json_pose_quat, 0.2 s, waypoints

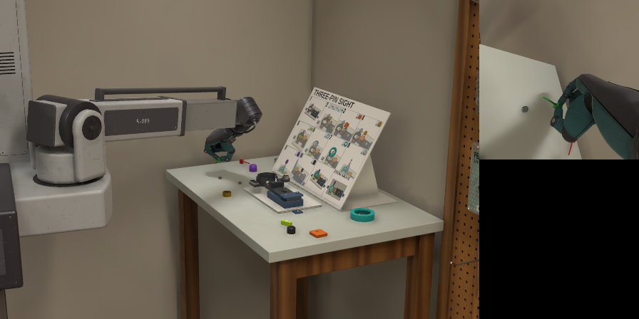R 567 508 47, 19 29 -94, -68 73 9, 0, tips 18 38 103, 20 56 103, 7 32 74, -8 29 67, -17 31 59. Base. Camera -109 -1778 733, 30 91 -28, 95 -31 0
{"arm": {"position": [0.567, 0.508, 0.047], "rotation": [0.142, -0.355, 0.918, 0.104], "gripper": 0.000, "thumb": [0.018, 0.038, 0.103], "index": [0.020, 0.056, 0.103], "middle": [0.007, 0.032, 0.074], "ring": [-0.008, 0.029, 0.067], "little": [-0.017, 0.031, 0.059]}, "base": [0.000, 0.000, 0.000]}

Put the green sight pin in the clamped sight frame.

{"arm": {"position": [0.577, 0.478, 0.054], "rotation": [0.146, -0.232, 0.956, 0.108], "thumb": [0.018, 0.041, 0.102], "index": [0.020, 0.052, 0.102], "middle": [0.007, 0.033, 0.072], "ring": [-0.008, 0.029, 0.065]}}
